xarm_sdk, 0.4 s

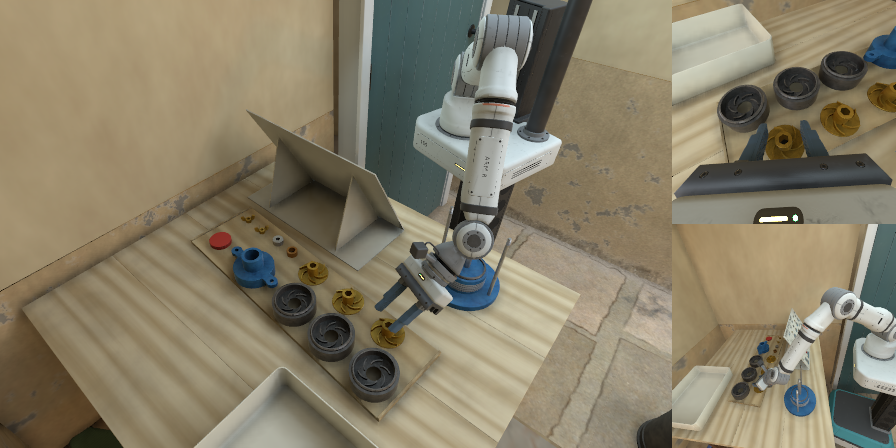R 656 393 69, 75 -11 -66, -15 -99 -1, 46. Base. Camera 1022 757 778, -41 -62 -67, -84 55 0
arm.set_servo_cartesian([656.4, 393.2, 68.7, -179.5, -48.9, -9.1])
arm.set_gripper_position(355)
base.move(0.0, 0.0, 0.0)

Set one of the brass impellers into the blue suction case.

arm.set_servo_cartesian([653.7, 395.8, 39.8, -179.4, -49.0, -8.8])
